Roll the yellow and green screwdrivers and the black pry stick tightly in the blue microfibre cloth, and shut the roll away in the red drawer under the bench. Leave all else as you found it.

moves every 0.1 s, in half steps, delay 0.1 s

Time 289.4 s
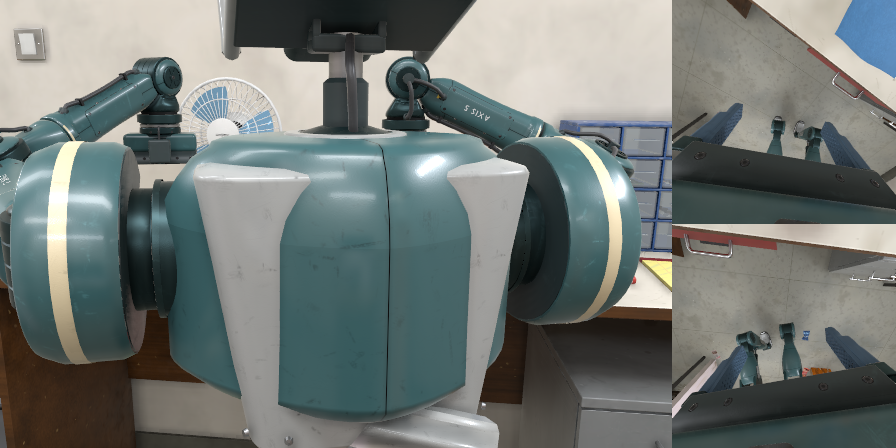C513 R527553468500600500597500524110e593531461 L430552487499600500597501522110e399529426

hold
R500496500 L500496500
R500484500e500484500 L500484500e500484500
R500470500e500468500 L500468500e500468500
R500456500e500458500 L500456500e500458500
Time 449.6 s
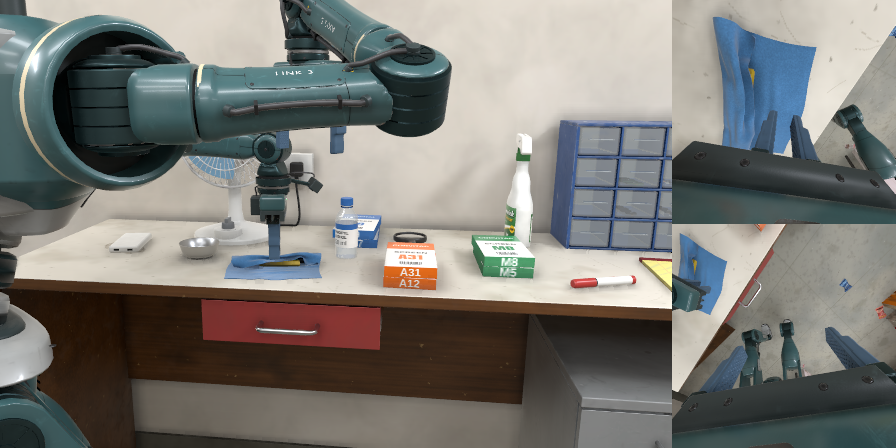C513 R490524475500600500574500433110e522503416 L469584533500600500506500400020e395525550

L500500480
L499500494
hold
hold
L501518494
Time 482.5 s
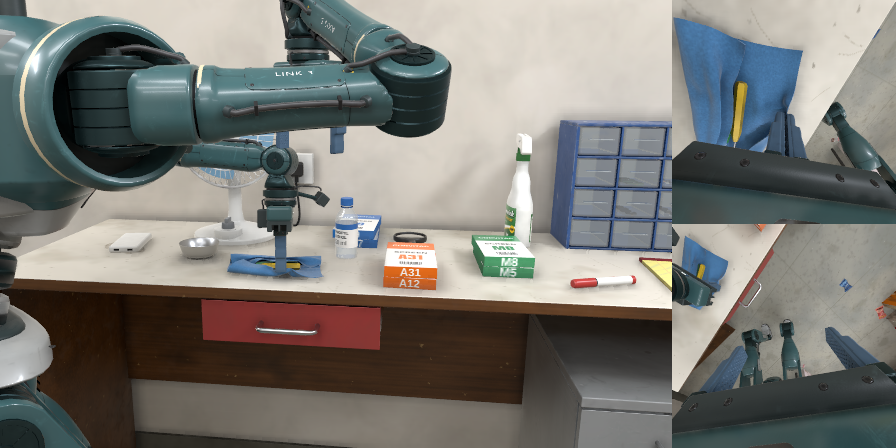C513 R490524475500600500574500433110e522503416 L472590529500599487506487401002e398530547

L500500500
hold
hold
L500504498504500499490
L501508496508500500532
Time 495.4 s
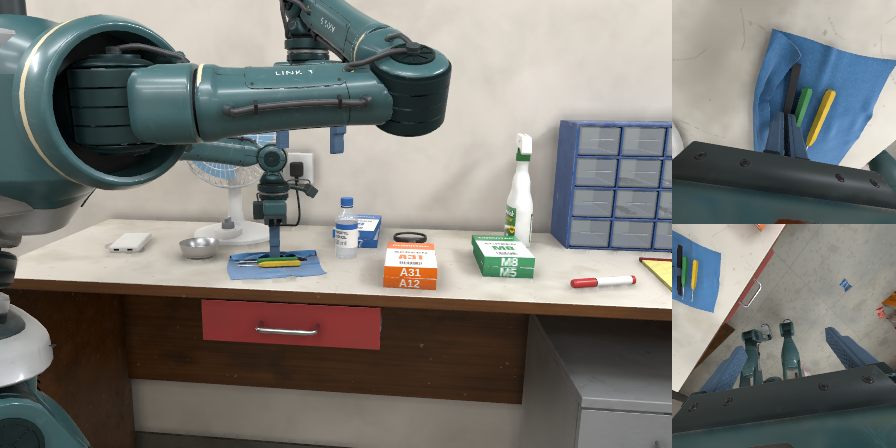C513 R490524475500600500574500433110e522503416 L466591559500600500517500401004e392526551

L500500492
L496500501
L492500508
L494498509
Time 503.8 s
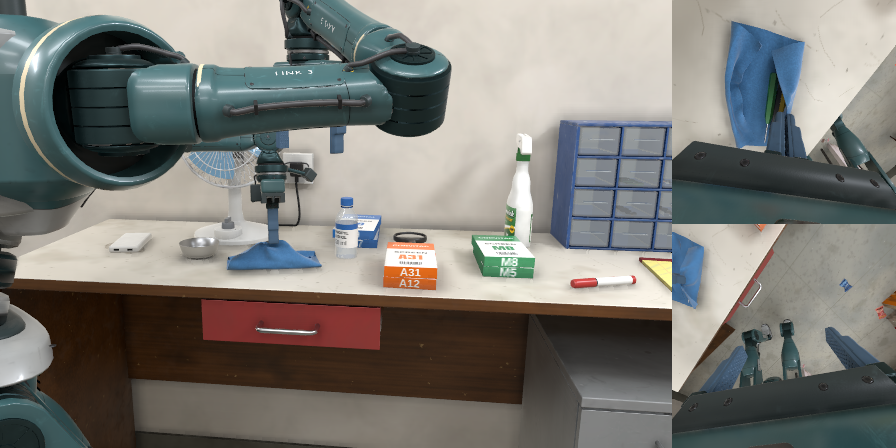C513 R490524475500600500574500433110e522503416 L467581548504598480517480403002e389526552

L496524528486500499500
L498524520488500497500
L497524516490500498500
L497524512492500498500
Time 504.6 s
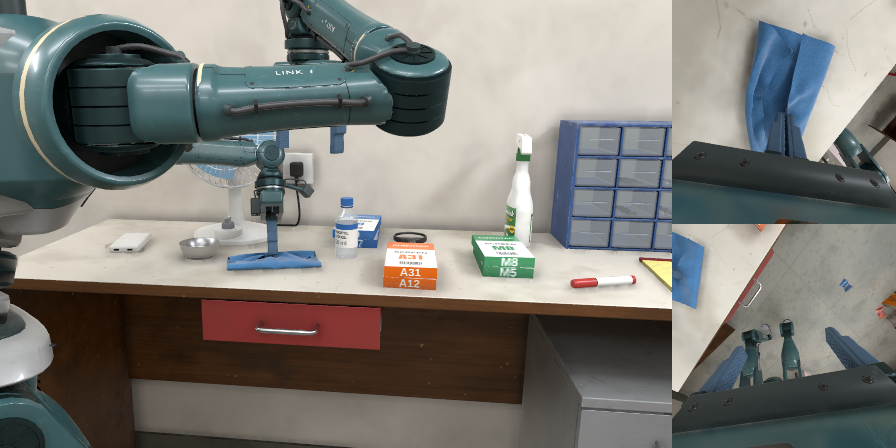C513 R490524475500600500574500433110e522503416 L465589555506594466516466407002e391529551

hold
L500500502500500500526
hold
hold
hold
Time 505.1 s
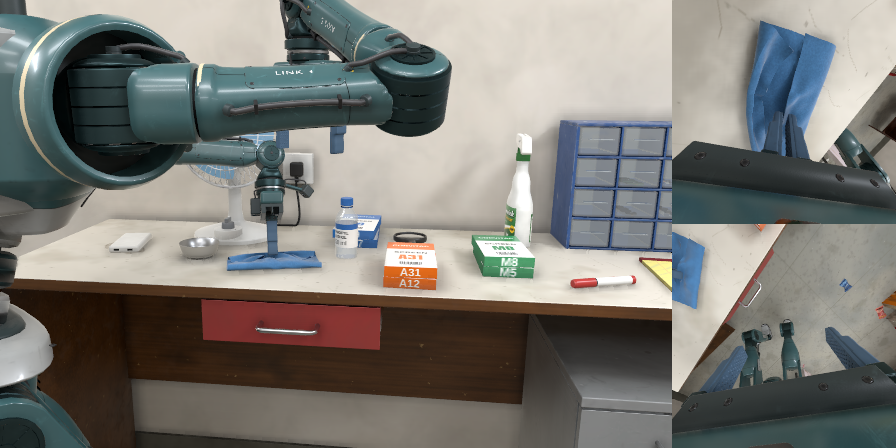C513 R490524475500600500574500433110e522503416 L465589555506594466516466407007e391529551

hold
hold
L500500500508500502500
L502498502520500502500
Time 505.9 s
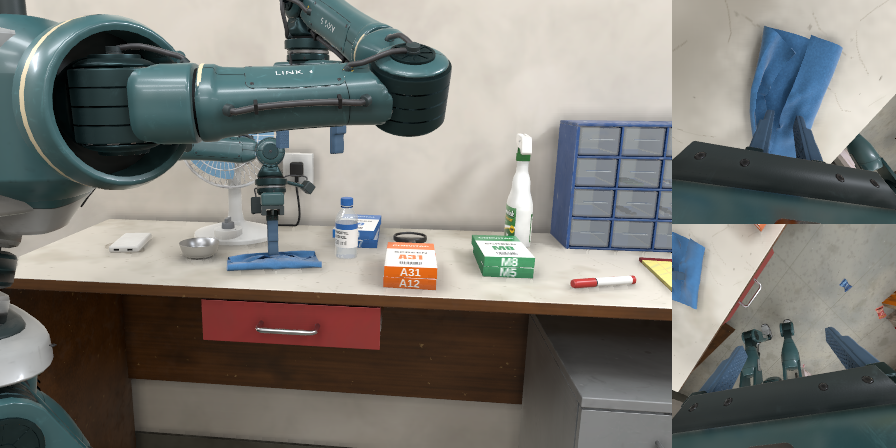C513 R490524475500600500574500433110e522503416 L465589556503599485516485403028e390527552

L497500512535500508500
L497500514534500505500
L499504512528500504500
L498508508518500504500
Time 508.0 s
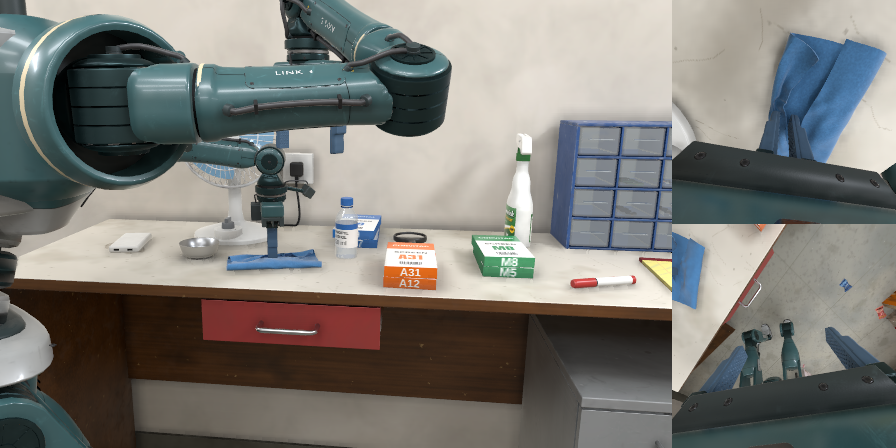C513 R490524475500600500574500433110e522503416 L464593564499600505517505402014e390527552

hold
L500500500500500500496
hold
L500500500500500500497
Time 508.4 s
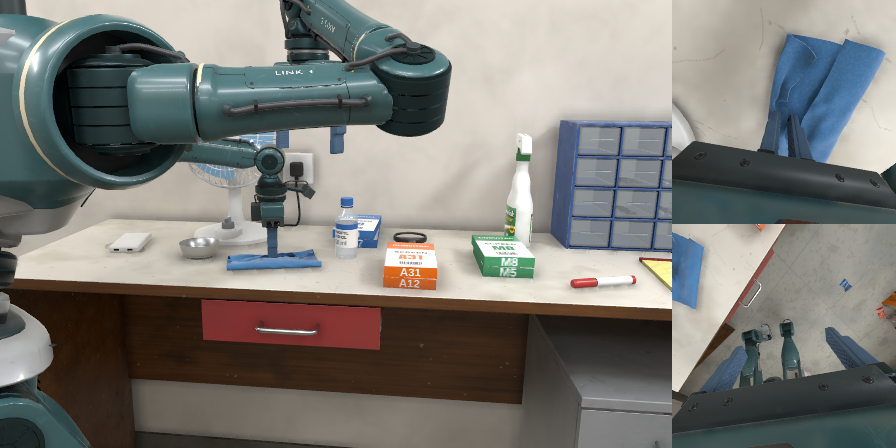C513 R490524475500600500574500433110e522503416 L464593564499600505517505402009e390527552

L500500500500500500497
hold
L500500500500500500497
hold
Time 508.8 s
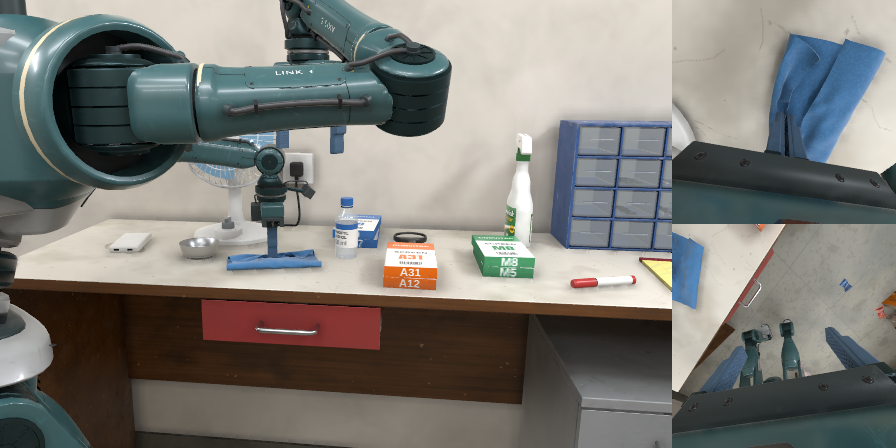C513 R490524475500600500574500433110e522503416 L464593564499600505517505402002e390527552

hold
L500500500500500500505
hold
hold
hold
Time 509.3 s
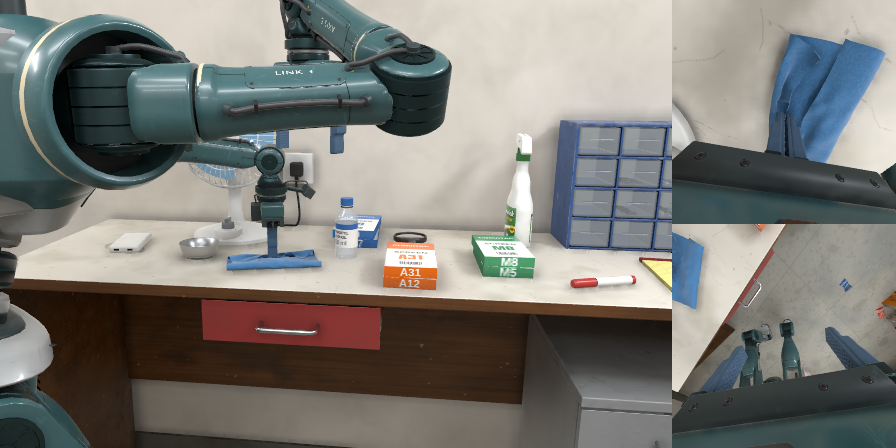C513 R490524475500600500574500433110e522503416 L464593564499600505517505402002e390527552

hold
L500490502
L499478506
L498472510
L499474516e499480506
L497476522
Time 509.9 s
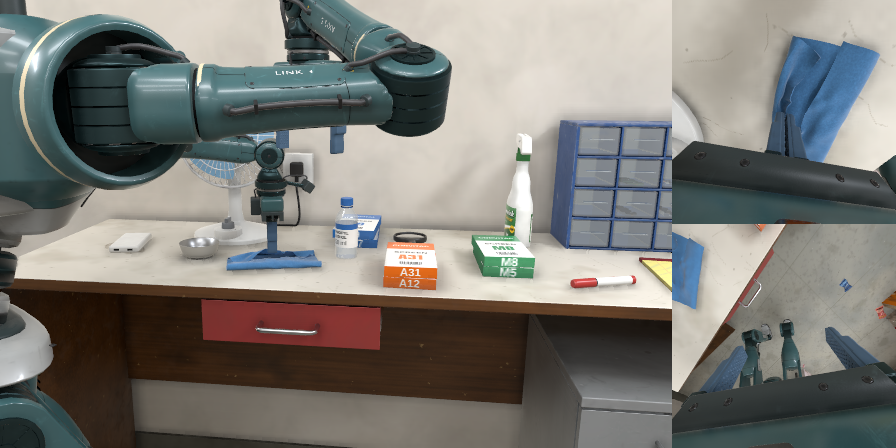C513 R490524475500600500574500433110e522503416 L464589565499600505517505402002e390525552

L494478525
L495480523
L498482520
L500490510
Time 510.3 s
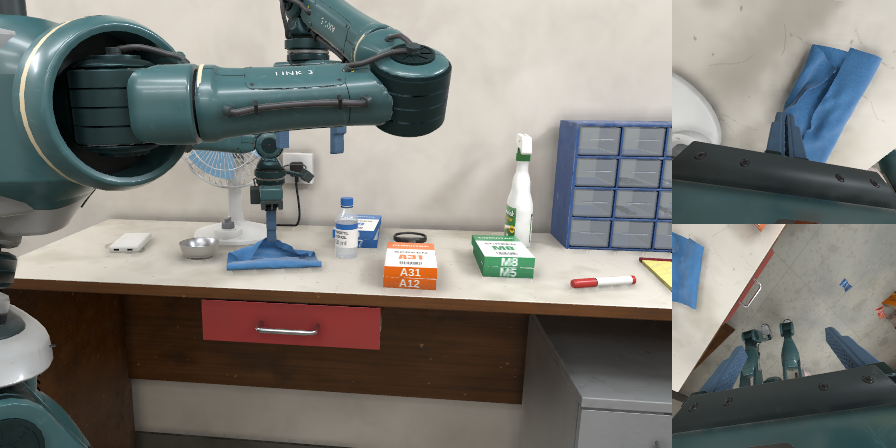C513 R490524475500600500574500433110e522503416 L463584570499600505517505402002e389522553

hold
L500500500
hold
hold
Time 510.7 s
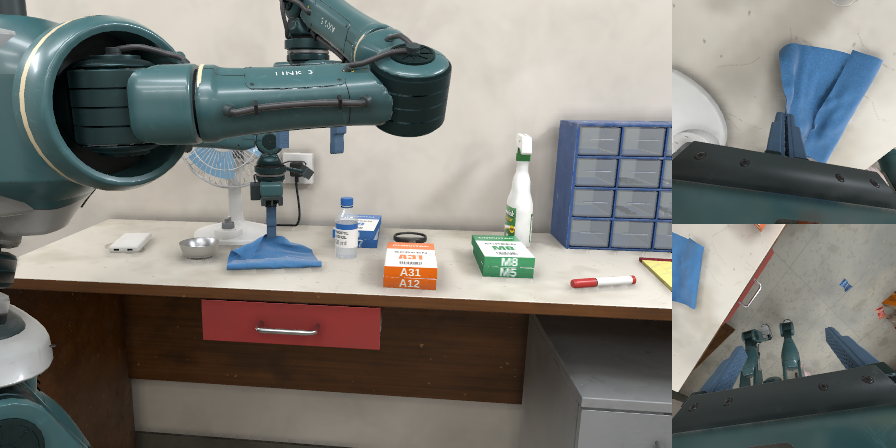C513 R490524475500600500574500433110e522503416 L463583571499600505517505402002e389521553

L499510506
L498522510
L497526512
L498526510
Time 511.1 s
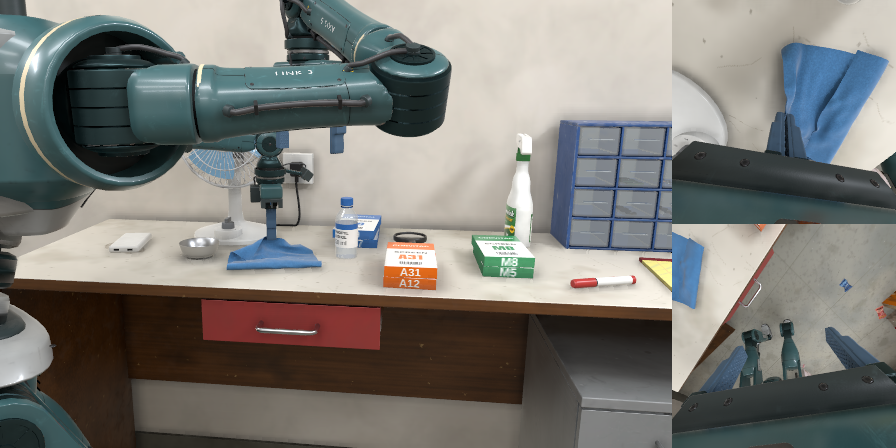C513 R490524475500600500574500433110e522503416 L462585572499600505517505402002e390522553

L498524510
L500522508
L499520506
L499518504500500500520
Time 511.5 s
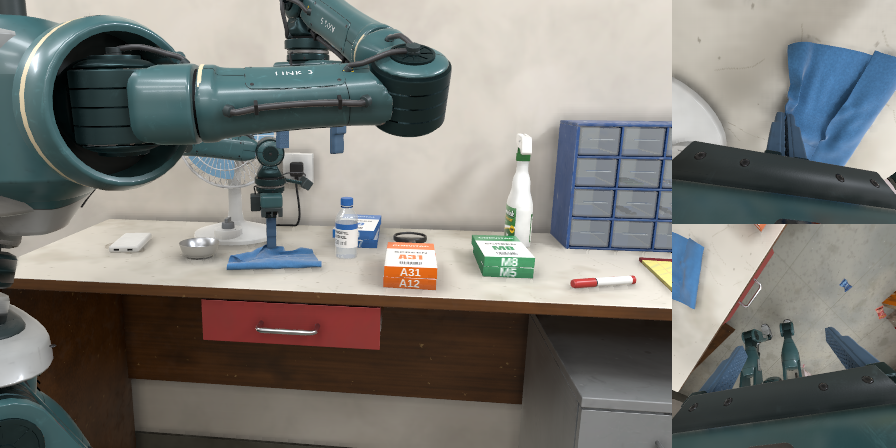C513 R490524475500600500574500433110e522503416 L462590574499600505517505402002e390525552

L500510502
hold
L500500500
L500498500
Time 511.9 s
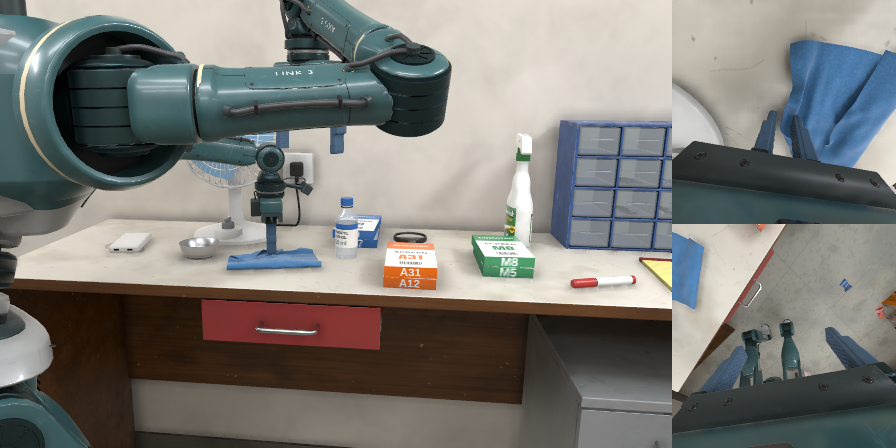C513 R490524475500600500574500433110e522503416 L462593575499600505517505402022e391526552

L500484500
L498468498
L490466490
L478472479498500500500
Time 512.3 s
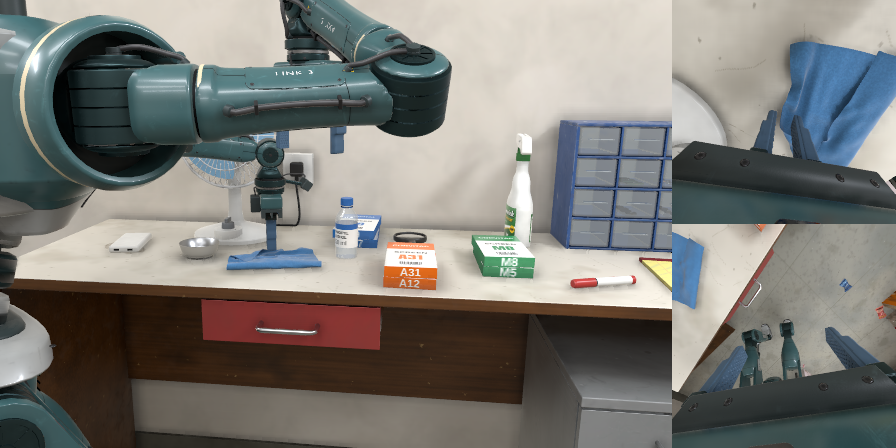C513 R490524475500600500574500433110e522503416 L462590575499600505517505402022e390524552

L470478469494500499500
L465484464494500501500e458492515
L467488466494500501500e460490514
L473490474
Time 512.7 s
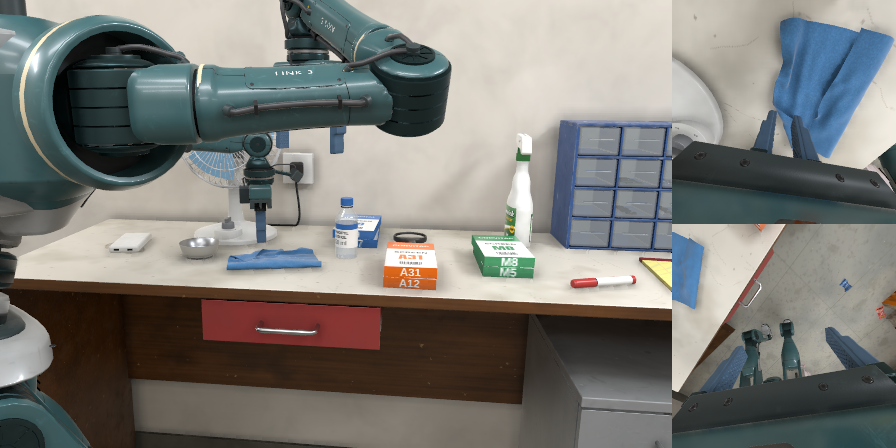C513 R490524475500600500574500433110e522503416 L456584568500600502517502401022e382523556

L485496484
L495498495498500500500
hold
hold
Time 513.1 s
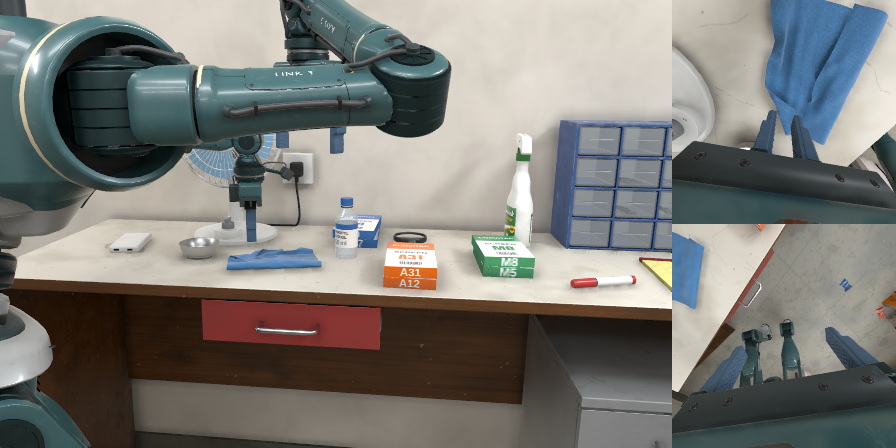C513 R490524475500600500574500433110e522503416 L452583565500600501517500401022e377522557

L500504498500486500500
L501508496500470500500
L499510494500452500500
L500512492500440502500
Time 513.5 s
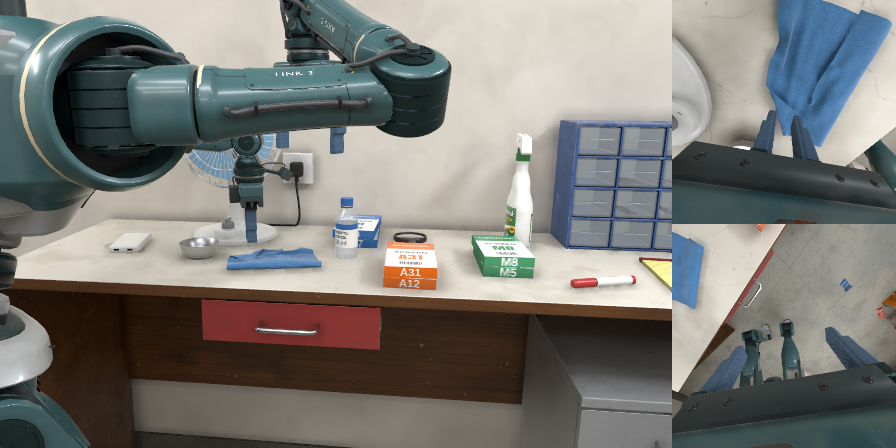C513 R490524475500600500574500433110e522503416 L452584564500600500528500404022e377523557

L498514491500436502500
L497514493500434500500
L497514493500436500500e496506499
L499514494500440500500
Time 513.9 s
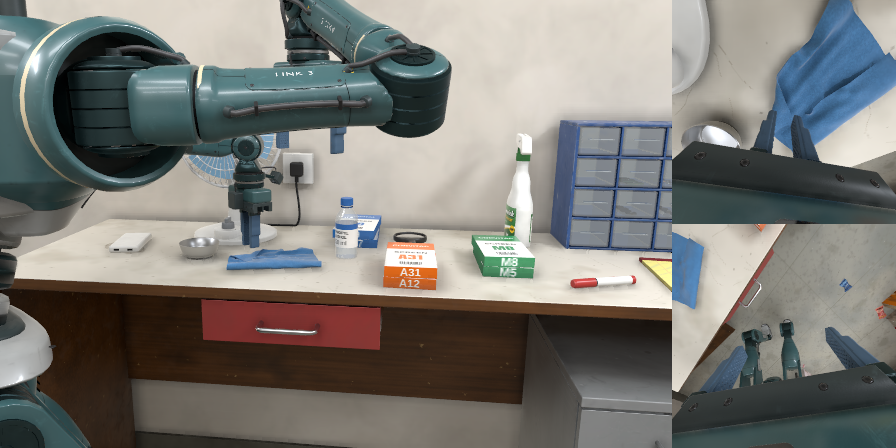C513 R490524475500600500574500433110e522503416 L452586563500600500568500427022e377525556

L501510494500454500500
L499506496500468500500
L498502498500484500500
hold
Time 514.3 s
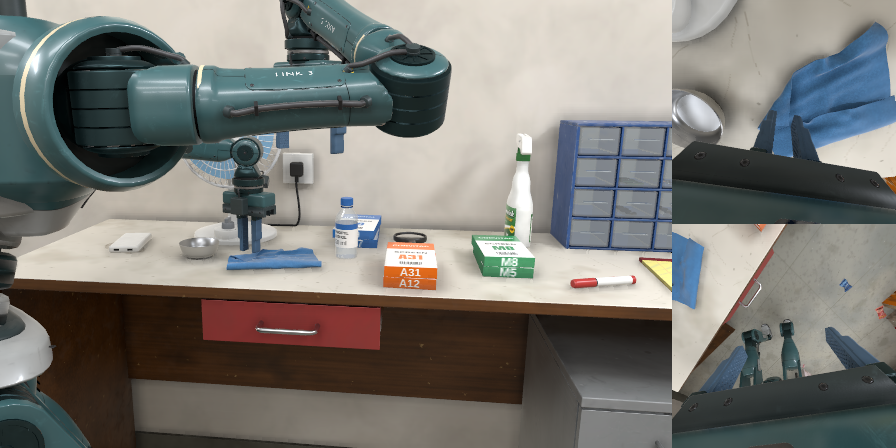C513 R490524475500600500574500433110e522503416 L452589561500600500589500455022e377527556

hold
L502508500
L502518500
L502522498
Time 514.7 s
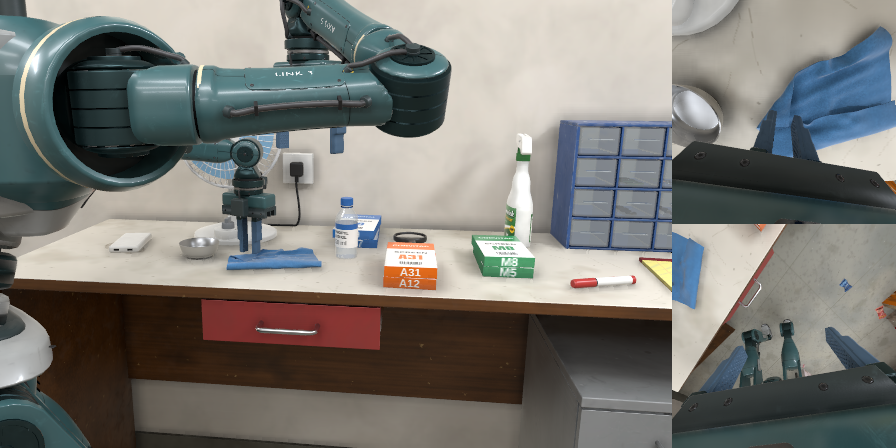C513 R490524475500600500574500433110e522503416 L452590561500600500590500457022e377527556

L500520498
L500512500
hold
hold
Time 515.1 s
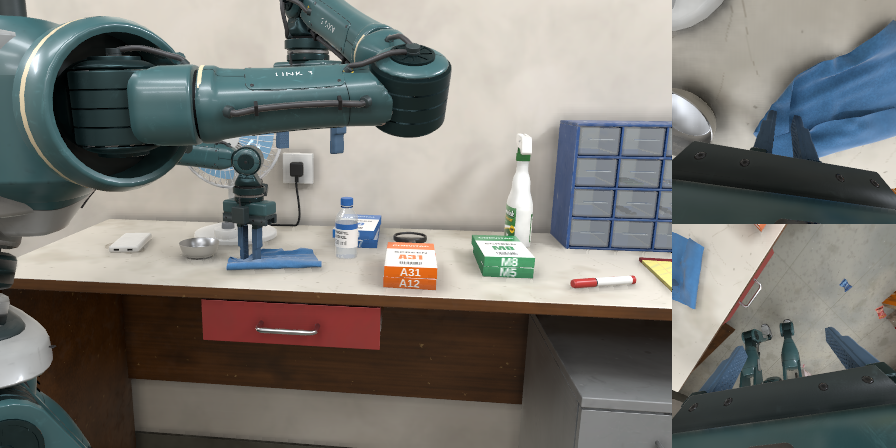C513 R490524475500600500574500433110e522503416 L452593561500600500590500457022e378529555

L500500500500500500495
hold
L500500500500500500495
L500500500500500500495
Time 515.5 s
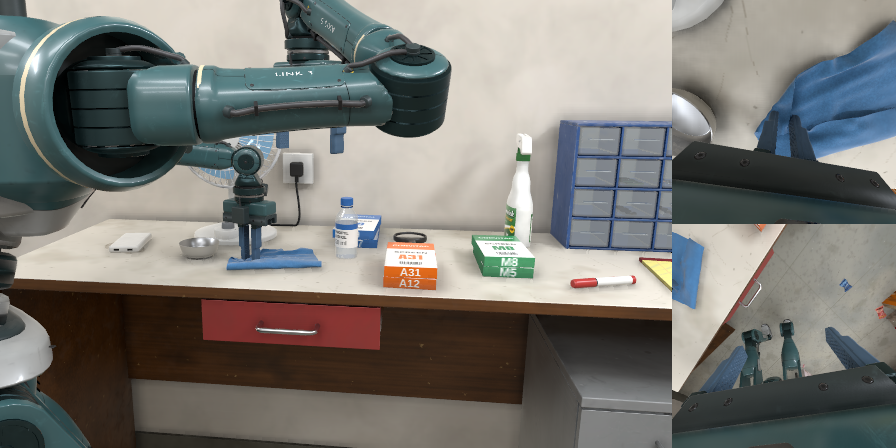C513 R490524475500600500574500433110e522503416 L452593561500600500590500457014e378529555

L500500500500500500496
L500500500500500500497
L500500500500500500497
hold
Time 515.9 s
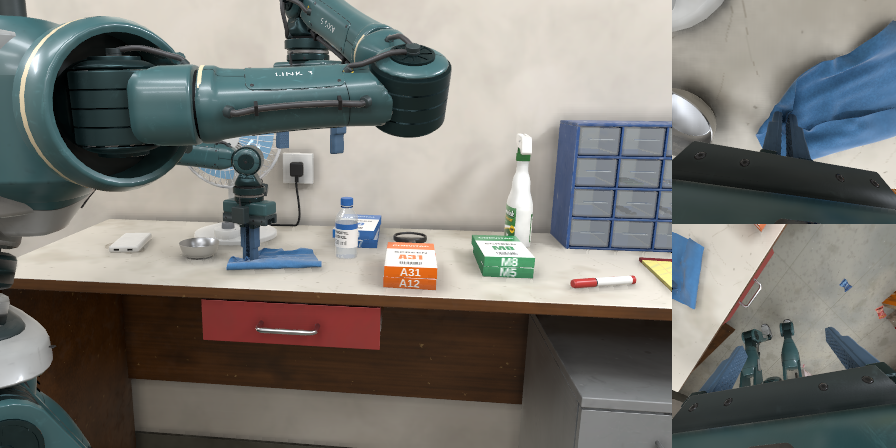C513 R490524475500600500574500433110e522503416 L452593561500600500590500457008e378529555

L500500500500500498497
hold
hold
hold
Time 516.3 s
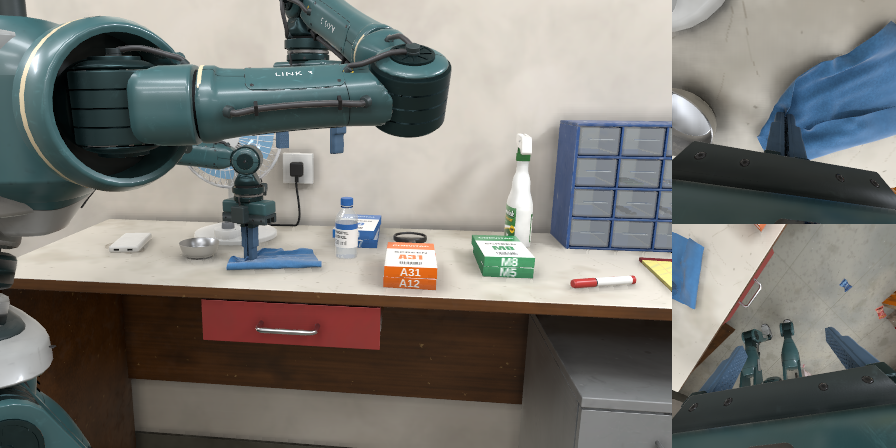C513 R490524475500600500574500433110e522503416 L452593561500600500590500457002e377529555

L495488505500510502500
L489476512500522502500
L486476517500532500500
L484484519498542498500
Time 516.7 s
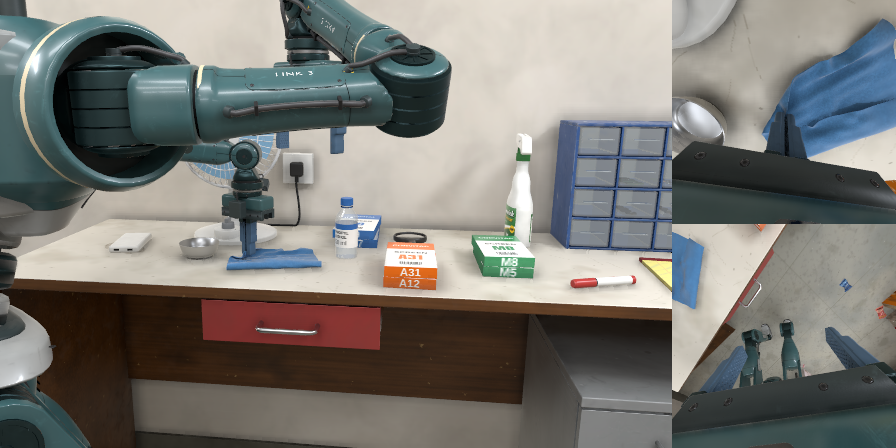C513 R490524475500600500574500433110e522503416 L451590563500600500585501447002e376527556

L479490522500550500500
L479496522502552500500e484486507
L481508520502550502500
L486516519503546503500
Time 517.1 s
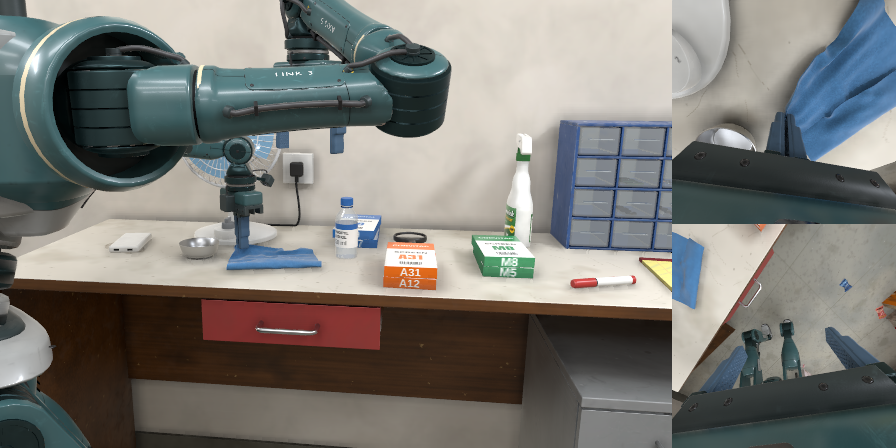C513 R490524475500600500574500433110e522503416 L447588567500600501564500423002e372525557

L489520514503538503500
L492516510504530501500
L494510507502516500500
hold
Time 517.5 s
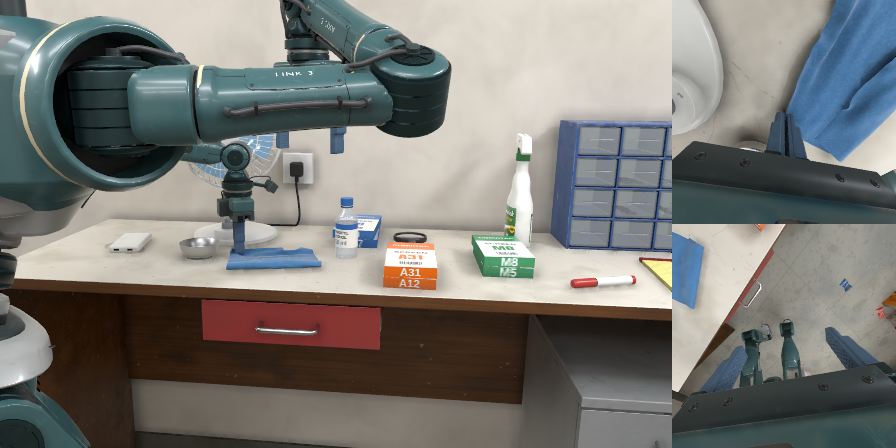C513 R490524475500600500574500433110e522503416 L444592570499600503538503407002e371525557

hold
hold
L500500500500500500520
hold
hold
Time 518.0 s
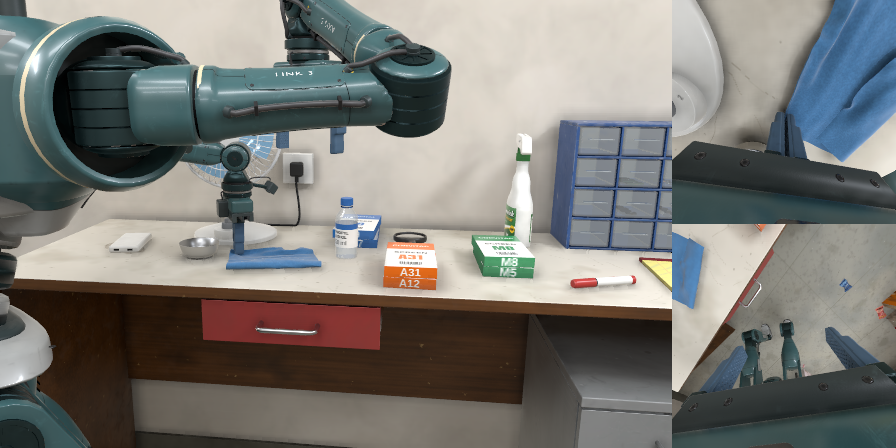C513 R490524475500600500574500433110e522503416 L444592570499600503537503407002e371526557

hold
hold
hold
L500490500500502500500
L502476498500504500500
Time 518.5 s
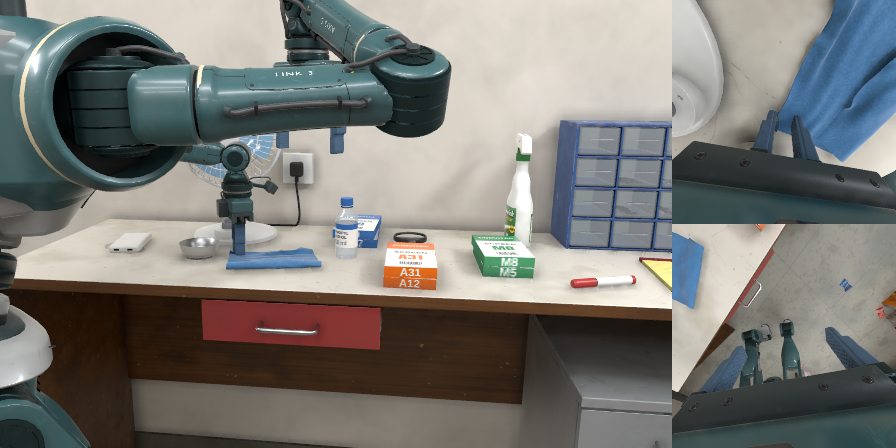C513 R490524475500600500574500433110e522503416 L444592570499600503537503407022e371526557

L515468499500508500500
L532474503500514500500
L546486506500516500500
L555494510500518500500
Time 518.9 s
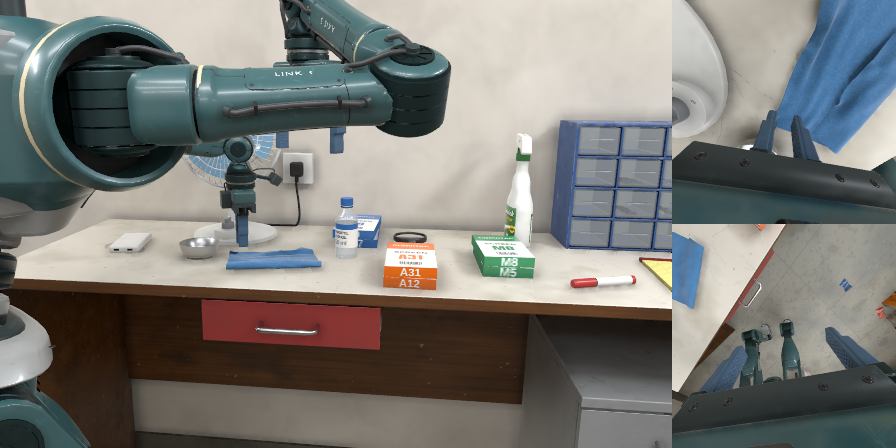C513 R490524475500600500574500433110e522503416 L447587571499600503531503405022e374524558

L557498510500518500500
L551500511500516500500
L535500508500510498500
L516500503502504498500
